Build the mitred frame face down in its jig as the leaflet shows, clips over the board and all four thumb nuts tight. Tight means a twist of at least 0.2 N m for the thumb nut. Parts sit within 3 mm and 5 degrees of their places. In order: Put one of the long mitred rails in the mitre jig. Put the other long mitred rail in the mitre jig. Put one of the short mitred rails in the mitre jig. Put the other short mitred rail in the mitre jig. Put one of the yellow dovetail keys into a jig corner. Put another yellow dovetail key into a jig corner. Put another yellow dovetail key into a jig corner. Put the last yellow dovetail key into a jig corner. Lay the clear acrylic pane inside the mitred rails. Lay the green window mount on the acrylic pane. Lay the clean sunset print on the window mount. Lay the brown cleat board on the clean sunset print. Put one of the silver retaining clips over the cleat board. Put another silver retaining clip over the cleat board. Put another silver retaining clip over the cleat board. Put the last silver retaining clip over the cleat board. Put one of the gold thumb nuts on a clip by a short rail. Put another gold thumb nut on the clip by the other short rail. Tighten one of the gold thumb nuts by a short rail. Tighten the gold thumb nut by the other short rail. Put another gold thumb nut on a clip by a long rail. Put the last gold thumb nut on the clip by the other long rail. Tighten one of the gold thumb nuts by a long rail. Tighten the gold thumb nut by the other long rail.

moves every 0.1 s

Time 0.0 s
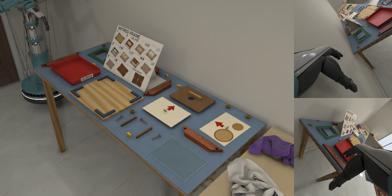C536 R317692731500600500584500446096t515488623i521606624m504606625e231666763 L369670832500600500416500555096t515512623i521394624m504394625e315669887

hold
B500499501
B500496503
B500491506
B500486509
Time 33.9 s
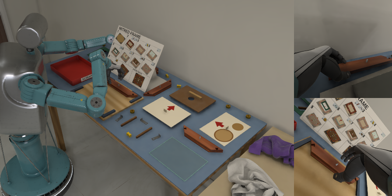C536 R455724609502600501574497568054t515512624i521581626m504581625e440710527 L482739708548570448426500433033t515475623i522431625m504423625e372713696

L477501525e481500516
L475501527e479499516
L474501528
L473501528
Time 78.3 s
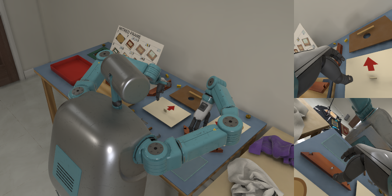C536 R564726503500600500427500431058t515510624i521583626m504583625e580683454 L519725572500600500473500404058t515490624i521417626m504417626e448680584

L511503533500473500500e517481491
L515504546500463500500e525480487
L516504551500460500500e532488484
L515504549501461500500e537493481
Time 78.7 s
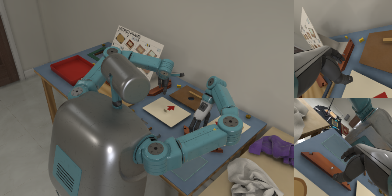C536 R564726503500600500427500431058t515510624i521583626m504583625e580683454 L525726591500600499525499403058t515490624i521417626m504417626e458673579

L514504545501464500500e538500479
L513503539501469500500
L511503532501474500500
L508503526501479500500
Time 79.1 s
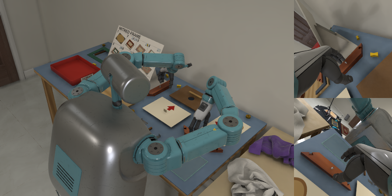C536 R564726503500600500427500431058t515510624i521583626m504583625e580683454 L530727607500600499563499422058t515490624i521417626m504417626e474676570

L505502516501487500500
hold
hold
hold
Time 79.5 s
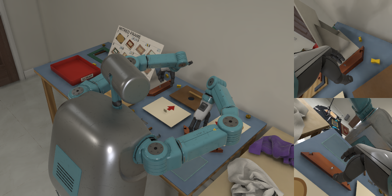C536 R564726503500600500427500431058t515510624i521583626m504583625e580683454 L531728609500600500569500427058t515490624i521417626m504417626e480679565

hold
R503516497e502501497 L490513512
R505530495t500504500i500498500m500497500e503502494 L481526522t500496500i500502500m500503500
R505534497t500510500i500492500m500492500e501500496 L482532521t501491500i500508500m500509500
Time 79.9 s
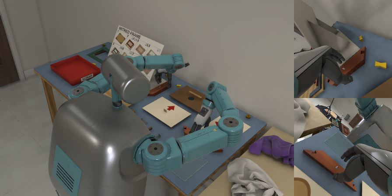C536 R565734502500600500427500431055t515512624i521582626m504581625e580683453 L526735615500600500569500427055t515488624i521418626m504418626e476681569

R502527499t500513500i500488500m500488500e500500500 L490527512t500487500i500512500m500512500
R501516499t500501500i500499500m500499500 L495516504t500497500i500505500m500504500
Rt500506499i500496499m500498499 Lt500494499i500504499m500502499
Rt501515497i500491498m500495499 Lt501486497i500508498m500505498
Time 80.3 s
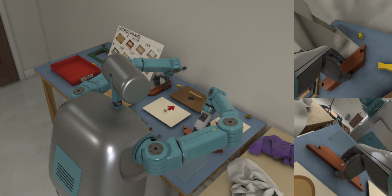C536 R566740502500600500427500431040t515520624i521575625m504575625e580684453 L524740617500600500568500427038t515480624i521427625m504426625e474684572

Rt501518497i499488498 L500500500t502477495i500514497m500508498
Rt501520495i499487497m501493498 Lt502478494i500514497m500508498
Rt502521495i499486497m501493498 Lt502478494i500515497m500509498
Rt502522495i500485497m501491498
Rt502522494m500491498
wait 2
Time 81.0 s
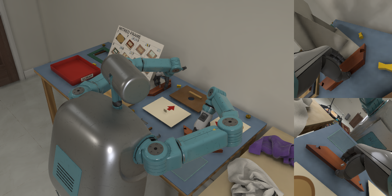C536 R566740502500600500427500431034t515523624i521572625m504573625e580684453 L524740617500600500568500427034t515477624i522428625m504428625e474684571

R500496500 L500496500
R500488500 L501490499
R499472501e498484500 L506482494
R495461505500502500500e496480501 L512477487
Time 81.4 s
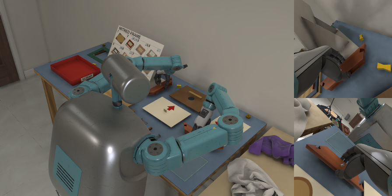C536 R566732502500600500427500432034t515523624i521572625m504573625e580681453 L526735615500600500569500427034t515477624i522428625m504428625e475683571

R481467518500513500500e493483509 L519472480
R469481530500524500500e492491515 L521470476
R469492531500524500500e493497513 L508479478500506500500
R476497524500519501500e495499510 L491491483500512500500
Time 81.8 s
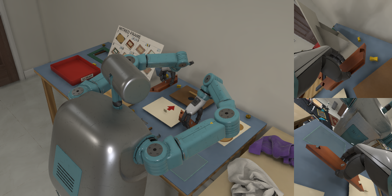C536 R555725513500600500411500455034t515523624i522572625m504573625e577676458 L531726606500600501564500423034t515477624i522428625m504428625e479677566

R479500521500516501500e496499508 L481498487500514500500
R480500520500515500500 L480499487500515500500
R478500523500517500500 L476499486499519500500
R471499528501521500500 L466497487499525500500e446487524
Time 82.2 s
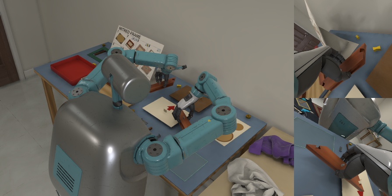C536 R546725522500600499403500478034t515523624i522572625m504573625e575676462 L522725601500600501543500410034t515477624i522428625m504428625e463673577

R466500533501524500500 L458497487499530501500e437487522
R462499537501528500500 L451497492499535501500
R459500542500531501500 L446497499499538501500
R456500544500533501500 L447497506499536500500
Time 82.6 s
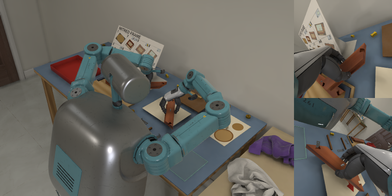C536 R529725538500600499402500518034t515523624i522572625m504573625e571675468 L502724599500600501494501400034t515477624i522428625m504428625e432670585

R455500545501533500500 L454498509499530500500
R456500544501533500500 L472498507500518500500
R457499543501533500500e471480523 L489499503500507500500
R464500536501528500500
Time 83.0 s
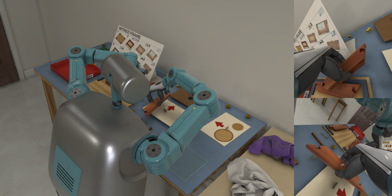C536 R511725556500600499421501561034t515523624i522572625m504573625e561669478 L492723601500600501471501404034t515477624i522428625m504428625e411675585

R472500528502521500500e476489517
R484500516502512500500e487497510
hold
R501500501
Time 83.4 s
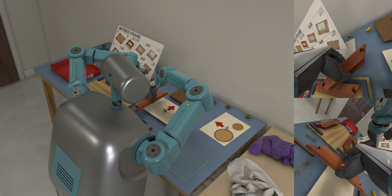C536 R506725562500600500430500572034t515523624i522572625m504573625e554667482 L492724601500600500472500404034t515477624i522428625m504428625e411675584

hold
hold
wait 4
B498503500
B493511500
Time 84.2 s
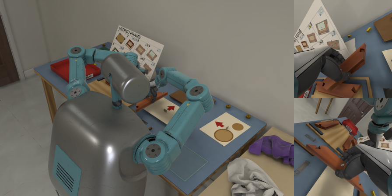C536 R506725562500600500430500572034t515523624i522572625m504573625e554667482 L492723601500600500472500404034t515477624i522428625m504428625e411675585

B485523499
R498499500 B477535499
B472543499
B469547499
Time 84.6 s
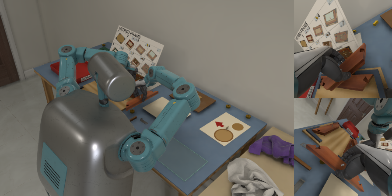C536 R490725565500600500430500572034t515523624i522572625m504573625e538667485 L476723604500600500472500404034t515477624i522428625m504428625e395675588

B469548498
B472544498
B477536499
B483525499
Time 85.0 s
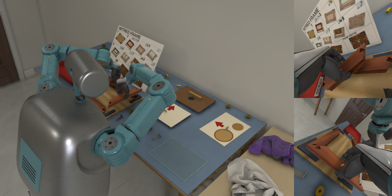C536 R468725571500600500431500572034t515523624i522572625m504573625e516667490 L454723610501600500471500404034t515477624i522428625m504428625e374675594

B491513499
hold
hold
hold
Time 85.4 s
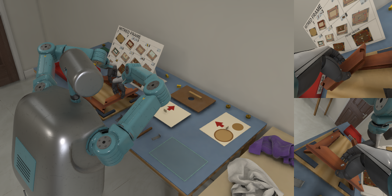C536 R465725571500600500431500572034t515523624i522572625m504573625e512667491 L451724610500600500471500404034t515477624i522428625m504428625e370675595

hold
hold
hold
R498510500 L487500505500486500500
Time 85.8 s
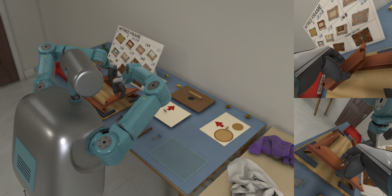C536 R465725571500600500431500572034t515523624i522572625m504573625e513667491 L451723610500600500471500404034t515477624i522428625m504428625e370675595

R496518500e502516505 L473501510500473500500
R496515500 L466501513500466500500
L466501513500465501500
L466501513500464501500
